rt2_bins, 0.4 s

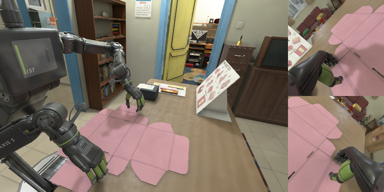R 470 -204 805, -15 4 -99, 99 6 -14, 47, tips 15 16 124, 20 77 126, 4 78 125, -12 79 122, -28 80 109. L 458 203 803, -4 0 -100, -98 17 4, 46, tips 15 -16 124, 21 -77 126, 4 -77 125, -12 -78 122, -28 -80 109. Base. Camera 711 -452 1240, -25 86 -45, 95 31 5

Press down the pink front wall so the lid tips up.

0 144 121 147 164 169 111 131 128 128 128 129 128 128 128 128 128 128 128 128 128 128 128 83 125 140 121 81 58 132 128 128 128 128 127 128 128 128 128 128 128 128 128 128 128 128 128 128
